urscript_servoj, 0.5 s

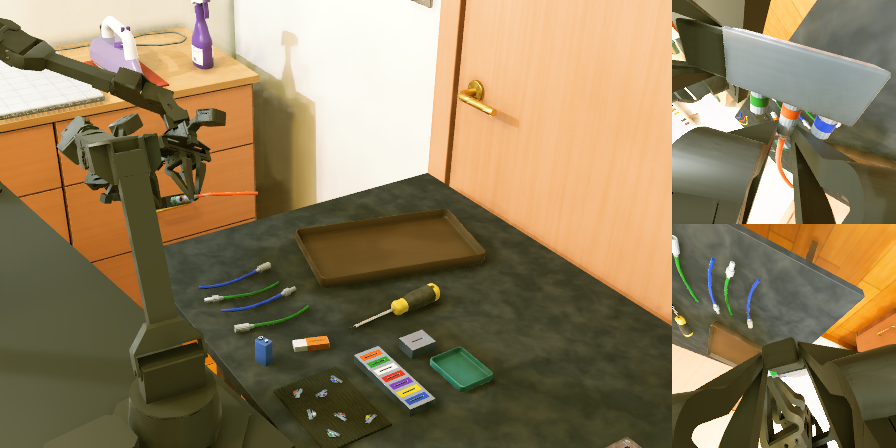R joints 77 24 82 -37 76 56, 279 -37 963, 57 -11 -81, -39 84 -39, 28. L joints 47 33 74 53 54 -41, 365 -47 959, -18 -75 -64, 82 24 -52, 13. Camera -416 -1369 1751, 57 66 -49, 76 -65 2
servoj([1.3500, 0.4204, 1.4245, -0.6451, 1.3282, 0.9804]) # right
rq_move(145) # right
servoj([0.8167, 0.5781, 1.2969, 0.9279, 0.9400, -0.7139]) # left
rq_move(206) # left

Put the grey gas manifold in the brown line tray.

servoj([1.3507, 0.4203, 1.4260, -0.6421, 1.3261, 0.9892]) # right
rq_move(189) # right
servoj([0.8579, 0.5480, 1.3158, 0.8092, 0.8581, -0.6906]) # left
rq_move(245) # left
